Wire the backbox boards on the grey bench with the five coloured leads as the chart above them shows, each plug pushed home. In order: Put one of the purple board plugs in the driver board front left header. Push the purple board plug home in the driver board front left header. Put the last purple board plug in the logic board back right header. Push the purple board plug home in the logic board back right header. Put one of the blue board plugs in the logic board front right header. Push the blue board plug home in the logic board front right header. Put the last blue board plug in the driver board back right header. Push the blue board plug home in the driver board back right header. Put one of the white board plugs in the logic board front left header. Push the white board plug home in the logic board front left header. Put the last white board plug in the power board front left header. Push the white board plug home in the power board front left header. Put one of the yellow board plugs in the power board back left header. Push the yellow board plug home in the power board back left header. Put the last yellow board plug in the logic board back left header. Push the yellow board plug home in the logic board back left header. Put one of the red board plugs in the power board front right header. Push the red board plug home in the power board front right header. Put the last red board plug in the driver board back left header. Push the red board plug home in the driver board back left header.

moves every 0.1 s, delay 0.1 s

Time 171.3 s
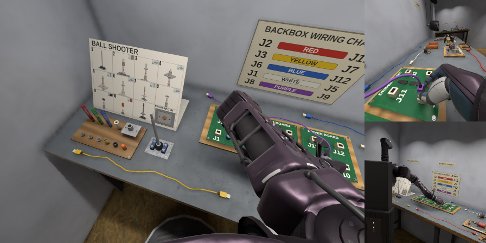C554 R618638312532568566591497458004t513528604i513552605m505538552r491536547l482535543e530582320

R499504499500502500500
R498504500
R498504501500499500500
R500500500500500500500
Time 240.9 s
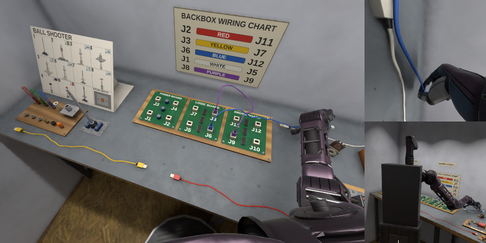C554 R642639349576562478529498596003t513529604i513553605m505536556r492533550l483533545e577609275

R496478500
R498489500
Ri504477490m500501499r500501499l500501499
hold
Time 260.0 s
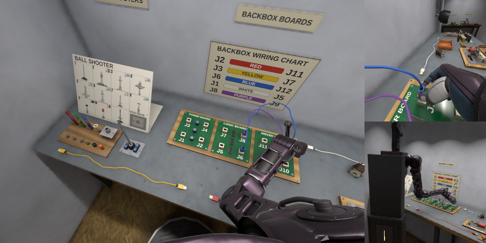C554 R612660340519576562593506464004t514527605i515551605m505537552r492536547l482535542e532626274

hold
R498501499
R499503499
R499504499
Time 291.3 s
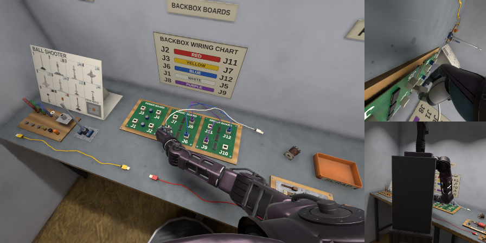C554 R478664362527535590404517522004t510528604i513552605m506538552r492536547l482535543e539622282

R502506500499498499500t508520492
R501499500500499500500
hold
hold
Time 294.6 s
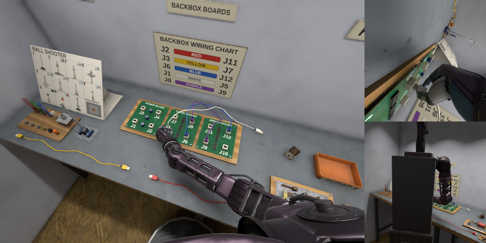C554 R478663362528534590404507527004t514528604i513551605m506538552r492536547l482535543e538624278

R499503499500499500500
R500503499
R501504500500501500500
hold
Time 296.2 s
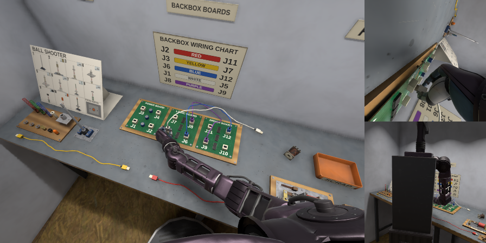C554 R478665362529534590404507528005t513528604i513552605m506538552r492536547l482535543e536624277

Rt500497500i500503500
Rt500496500i500504500
hold
Ri499500500
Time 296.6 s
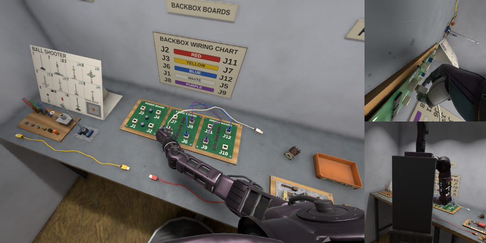C554 R478665362529534589404507528011t513524604i513557605m506538552r492536547l482535543e536624277

Rt500498500i499500500m500499504r500499503l500500502
R499499499t500498500m500498506l500499502
R500495500501501501500i500501500m500499507r500498506l500498505
R501491500501501502500r500500503l500499503
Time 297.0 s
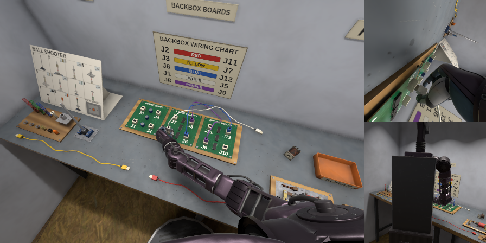C554 R478665362529534589404507528011t513522604i512557605m506536557r492535550l482534545e536624277

R501487501501502503500m499501504r500500503
R500486500501503503500m499500502r500500502l501500501
R500491500m500500502l501500501
R499496499m500500501r500500502l500500501
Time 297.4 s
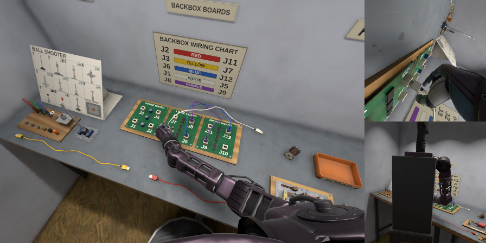C554 R479660362530534589405503531012t513522604i513558605m505536561r492535554l482533548e537624277

Rr500500501l500500501
Rl500500501
Rr500499501l500500501
Rl500500501
hold
R499501500
hold
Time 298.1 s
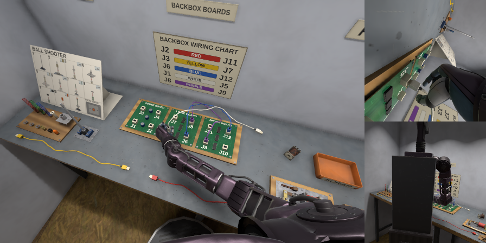C554 R479660362531534589405503531012t513522604i513558605m505536562r492534556l482533550e537624276

hold
hold
R498499499501500501500t500504500i500495500
R498498499501501501500
R498499499501501501500t500504500i500494500
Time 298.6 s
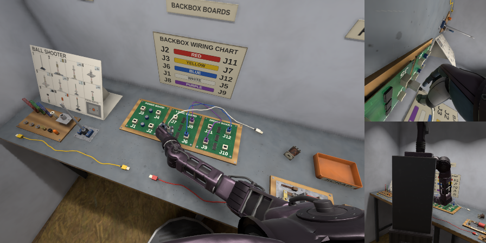C554 R478660362530534589405502532010t513524604i513555606m505536562r492534556l482533550e537624276

Rt500504500i501494500
Rt500504500
R499501499t500504500
Rt500502500i500496499
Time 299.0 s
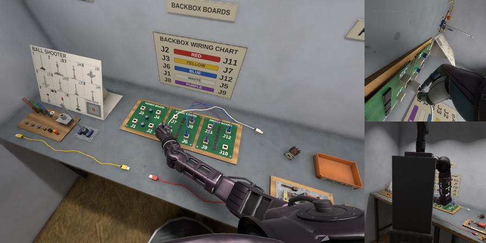C554 R478659362531533589405501532001t513528604i514549606m505536562r492534556l482533550e537625276

R499502500t501508497i502490496m500500499r500500498l501500499
Rt500503499i500496499m500501500r500500499l501500500
R500502499t500501500i500499500
R501505498t501509497i501492497m500500499
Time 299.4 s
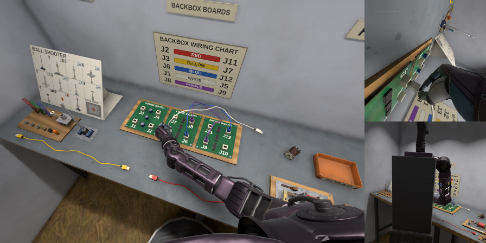C554 R478660363531533589405501532000t513530604i514546605m505537562r492534555l482533549e536625276

R502508498t502518493i503483492m500500497r500500498l500500498
R502510498t503519492i504482491
R503513498t503516494i503483492m500500497r500500497
R504515499t503514495i503483493m500500497l500500498
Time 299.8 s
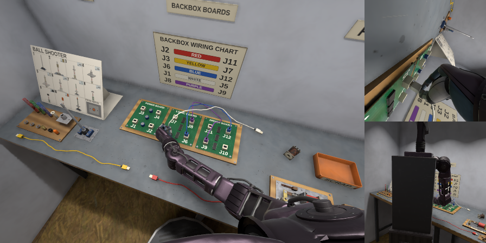C554 R478661362530532590405501532000t511534603i513547605m505537559r492534553l482533548e536625276

R506516499t503512496i503483493r500500498
R506513499t503508497i503484494m500500497r500500498l501501498
R506513498t502505498i501487495r500500498l501501498
R504508500t501501500i500488496m500500498r500500498
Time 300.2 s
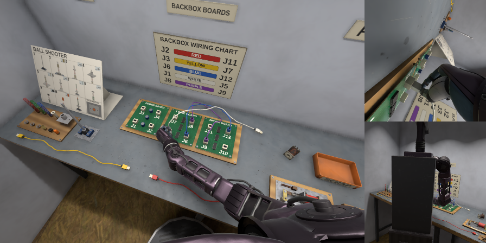C554 R479663363530532590405500532000t512538602i514550606m505537556r492533550l483534545e535625276

R501502501t502498501i502490497m500500498r500501498l500500499
R499499502t501497502i501491498m500500499r500501499
R497497503t501497501i501493498m500500502r499501501l500500501
Rt500497501l500500502
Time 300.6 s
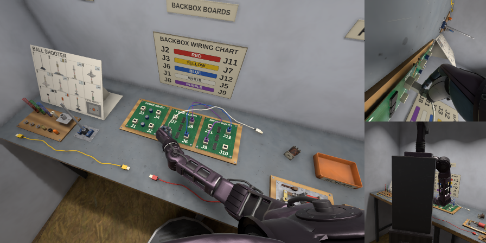C554 R478662362531533589405501532000t513536603i513548606m505537554r492534549l482534544e536625275

Rm500500503r500500502
Ri500497499m500499503r500500502l500499502
Ri500498500r500500502
Rt499499501m500500502r500500502l500500502
Rt499498501i500499500
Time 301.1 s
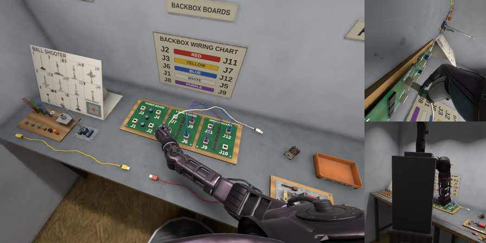C554 R478662362531533589405501532000t513534604i514546606m505536558r492534552l482533547e535625275

R500498501t499493501i499505500m500500502r500500502
R499495497t499487501i499511500m500500503l500500501
R496491488t499487500i499513499m500500502r500500502l500500501
R493483481499501501500t500491500i500509500m500500502
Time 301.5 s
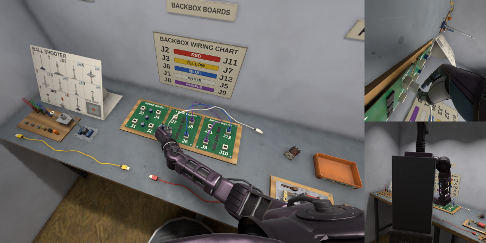C554 R478661361531533589405501532007t512525605i513553606m505537561r492534554l482534549e536625275

R492472479499503502500
R493462482499506503500
R495452484498509504500
R504451491497513505500e496501498
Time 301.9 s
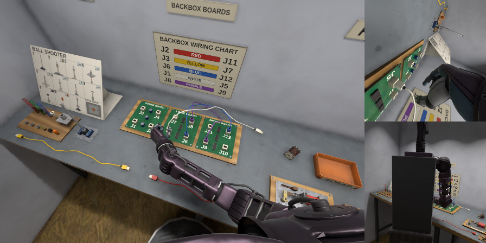C554 R475646353536537586408498539016t512519605i513559606m505536563r492534555l482534549e537627270

R520457499497516507500
R536472508497517507500
R547485514496516508500
R551494517496516507500
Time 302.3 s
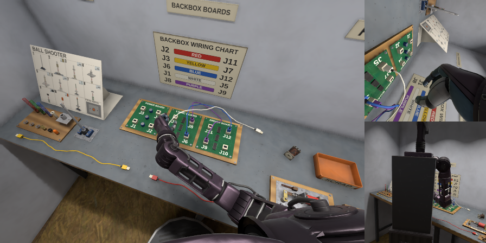C554 R488634354549545575419492558016t512519605i513559606m505536563r492534555l482534549e539626270

R553498517497516507500
R553499517497516507500
R553500516497516507500
R552500515496516507500
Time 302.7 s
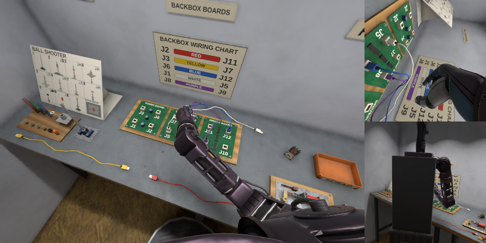C554 R510634360558554561434488574016t512519605i513559606m505536563r492534555l482534549e545625270

R553500514496517508500e517495505
R554500513496517508500
R554500513496517508500
R554501512496517508500
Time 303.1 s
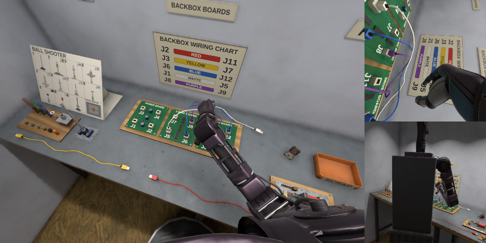C554 R529634364563563545452486587016t512519605i513559606m505536563r492534555l482534549e550624272

R553501510496518508500
R553501509496518507500
R551501508496517508500
R550501508496517508500
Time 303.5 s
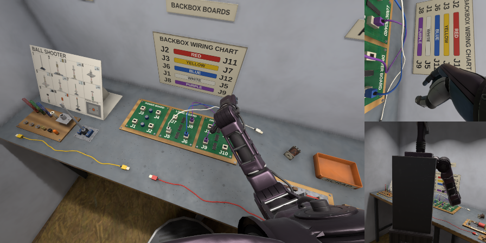C554 R551635368564572526476487596016t512519605i513559606m505536563r492534555l482534549e555622274

R549501507496518508500
R548502506496518508500
R546504505496518508500
R542510503496517508500
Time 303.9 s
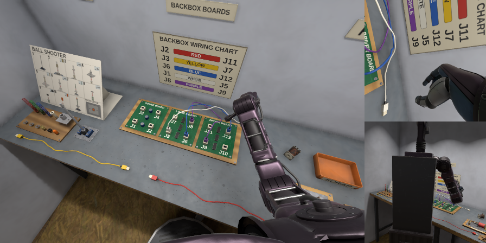C554 R571636370559580506501491600016t512519605i513559606m505536563r492534555l482534549e558618279

R535519501496516507500
R525528499497514506500
R515532497498511505500
R508532495498508503500
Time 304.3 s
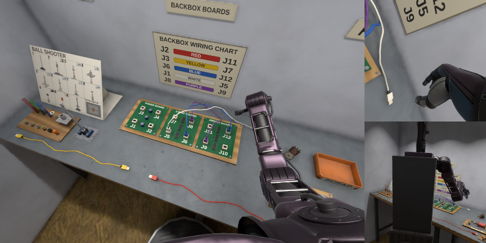C554 R584645370550586490523497597016t512519605i513559606m505536563r492534555l482534549e558616284

R505529495498506502500
R503522496499504502500
R501512498
R500504499500501500500
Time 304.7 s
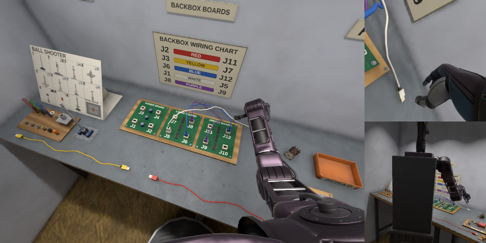C554 R586656368546588485531500595016t512519605i513559606m505536563r492534555l482534549e556616285

hold
hold
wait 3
R500498499
hold
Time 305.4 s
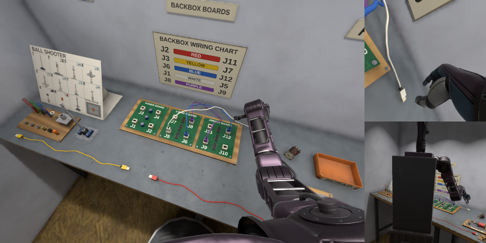C554 R586657368546587484531501595016t512519605i513559606m505536563r492534555l482534549e556616285

hold
hold
R500508499
R500516498
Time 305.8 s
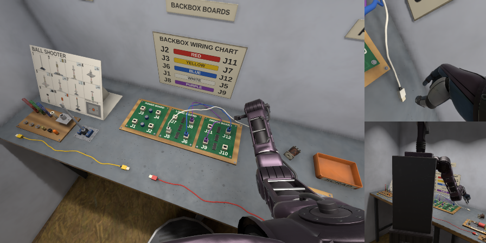C554 R586657368546587484531500595016t512519605i513559606m505536563r492534555l482534549e556616285

R501522497
R501524497501501500500
R502524497
R502522497
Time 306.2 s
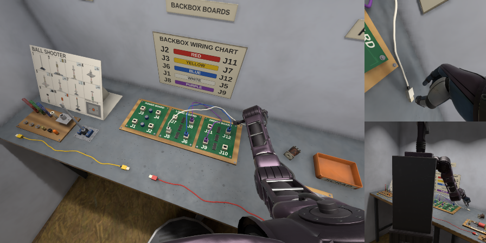C554 R587666367546587484532500595016t512519605i513559606m505536563r492534555l482534549e555616285

R502517497
R502512497
R502509497
R502508497
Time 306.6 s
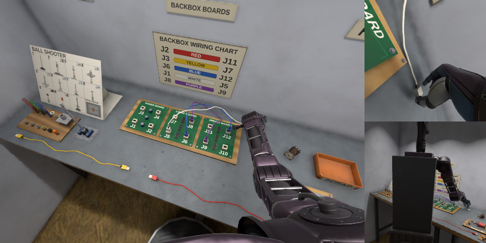C554 R589673366546587485532500595016t512519605i513559606m505536563r492534555l482534549e554616286

R502505498
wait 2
R499499499
hold
Rt500506500i500494500l501499501
R499499499
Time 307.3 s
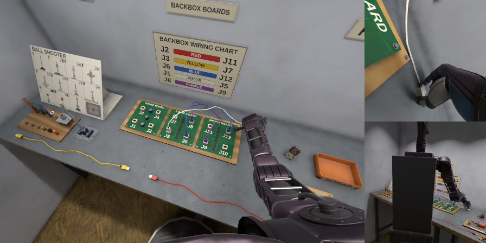C554 R589674366546588485532500595016t512519605i513559606m505536563r492534555l482534549e554616286

Rt500506500i500494500
Rt500505500i500493500
Rt500505500i500493500
Rt501506498i501493498m500500499
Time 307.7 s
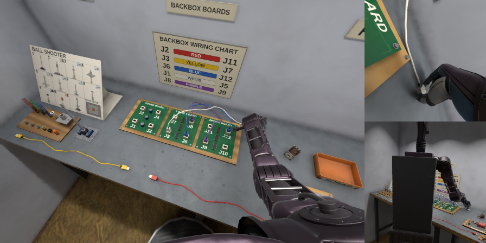C554 R589674366546588485532500595008t512525605i513553606m505536563r492534555l482533550e554616286

Rt502514495i503486494m500500498r500500498l500500498
Rt502522491i504479490m500500497
R499496499t503523491m500500497r500500498l501500498
R499490500t503523491i503479491m500500497r500500498l501500498
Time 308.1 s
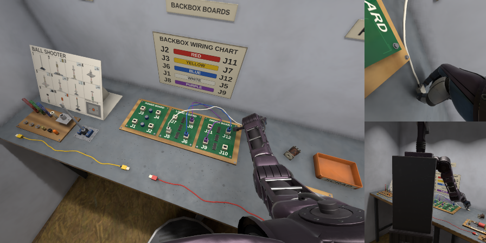C554 R589674366546588485532500595005t512526604i514550605m505537561r492534554l482533549e554616286

R498480500m500500497r500500498
R496471502r500500498l500500498
R496467502m500500497r500500498l500500498
R496469502
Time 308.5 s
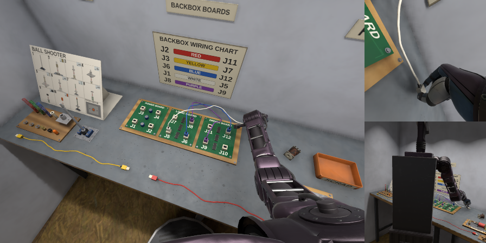C554 R589668366546588485532500595004t512527604i513550605m505537557r492534552l483533546e555617284

R497478501m500500498r500500498l500500498
Rm500500498r500500498l500501498
hold
hold
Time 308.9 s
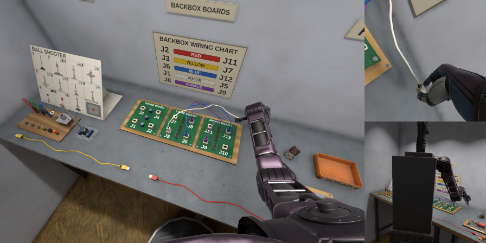C554 R588659367546588485532500595004t512527604i513551605m506537555r492534549l482533544e556616284

Rt504522491m500501499r500501499l500501499
R499496499501501501500
R499486499503502502500
R500473499506503504500e508499495
R500461499509505507500i504478490r499501499l500501500
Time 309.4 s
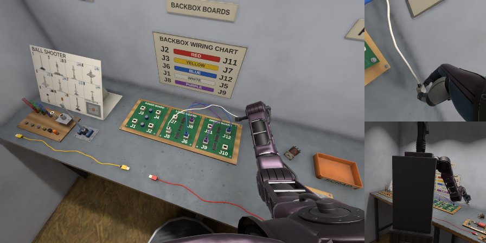C554 R587657367544588486533499594005t512527604i513551605m506538553r492535548l482535543e556617284

R500454498511506508500
R500458498509506507500
R500469498506504505500
R500483500504502503500
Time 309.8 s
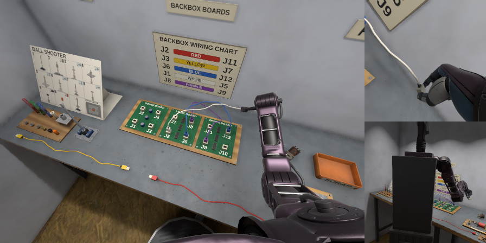C554 R587641367535593495540490591005t512527604i513551605m506538553r491536547l482535543e559617282

hold
hold
hold
R499499499
hold
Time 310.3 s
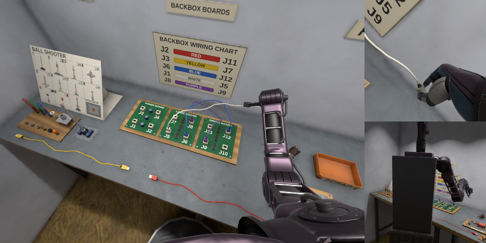C554 R588637367533594497542488590005t512527604i513551605m506538553r491536547l482535543e559616282

B500502499
B502506497
B504512495
B506519492
Rt505522491r500501500 B507526489
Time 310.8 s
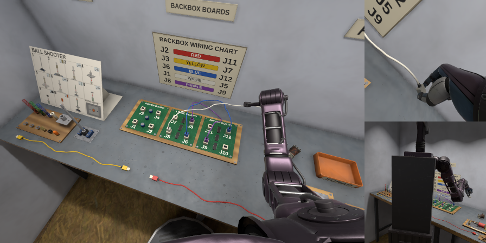C554 R587637367533595497542488590005t512527604i513551605m506538553r491536547l482535543e558616282

B509532487
B510538484
B512542482
B514547479
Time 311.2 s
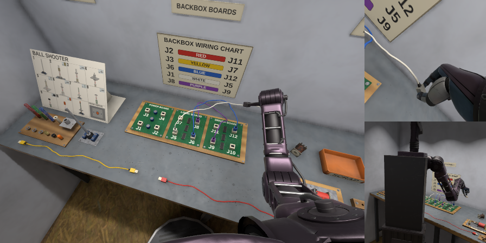C554 R587637367533594497542488590005t513527604i513551605m506538553r491536547l482535543e559616282

B516552478
B517557476
B518561474
B519565472
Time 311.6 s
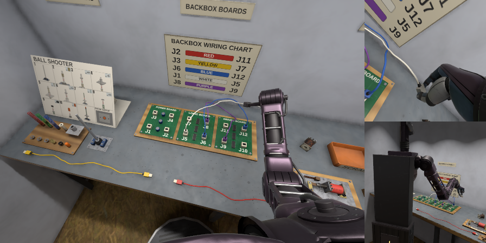C554 R587637367533594497542488590005t513527604i513551605m506538553r491536547l482535543e558616282

B520567471
B520568471
B521570470
B522571469
